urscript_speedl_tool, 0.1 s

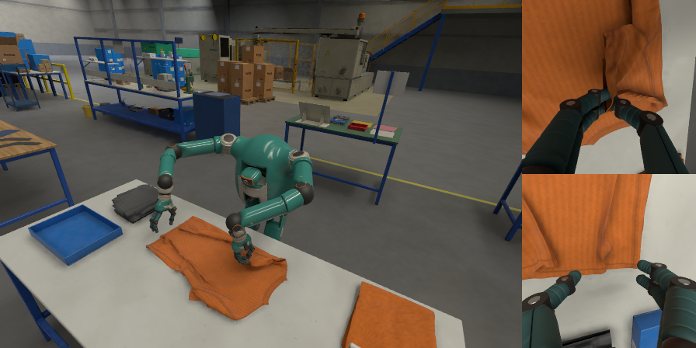R -452 816 998, -10 98 -19, -50 -21 -84, 79, tips 0 -49 145, 12 47 147, -12 47 147. L -25 825 807, 20 97 16, 77 -25 59, 0, tips 0 6 145, 12 -1 146, -12 -5 148. Base. Camera 909, 2 45 89, 100 -5 0

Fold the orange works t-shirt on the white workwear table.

speedl(in_tool([0.000, 0.000, 0.000, 0.00, 0.00, 0.00]), a=5) # right
rq_move(94) # right
set_thumb([0.000, 0.000, 0.000]) # right
set_index([0.000, 0.000, 0.000]) # right
set_middle([0.000, 0.000, 0.000]) # right
speedl(in_tool([-0.018, -0.044, 0.047, 0.00, 0.00, 0.00]), a=5) # left
rq_move(254) # left
set_thumb([0.000, 0.000, 0.000]) # left
set_index([0.000, 0.000, 0.000]) # left
set_middle([0.000, 0.000, 0.000]) # left
set_base([0.000, 0.000, 0.00])
